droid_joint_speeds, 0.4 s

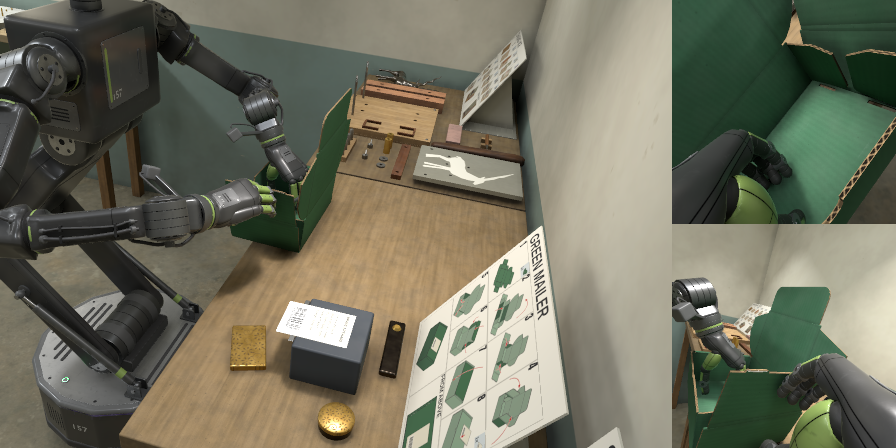R joints 23 60 -22 101 125 -51 -41, 456 -209 944, 3 66 -75, 61 58 54, 47, tips 15 16 124, 21 77 126, 4 77 125, -12 78 121, -28 80 109. L joints 53 24 -65 109 35 -85 48, 459 16 839, -7 3 -100, -92 38 7, 35, tips 15 -22 124, 21 -72 125, 4 -72 126, -12 -73 122, -27 -74 109. Torso joints 382. Base. Camera 777 -1059 1507, -14 83 -54, 97 23 10

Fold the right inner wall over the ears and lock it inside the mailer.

[0.46, -0.43, -0.19, -0.20, -0.19, -0.51, -0.52, 0.52, 0.000, 0.000, 0.000, 0.000, -0.001, -0.003, 0.000, 0.000, 0.000, 0.000, 0.000, 0.000, 0.000, 0.000, 0.000, 0.00, 0.00, 0.00, 0.00, 0.00, 0.00, 0.00, 0.56, 0.000, 0.000, 0.000, 0.000, 0.000, 0.000, 0.000, 0.000, 0.000, 0.000, 0.000, 0.000, 0.000, 0.000, 0.000, 0.000, 0.000, 0.000, 0.000]
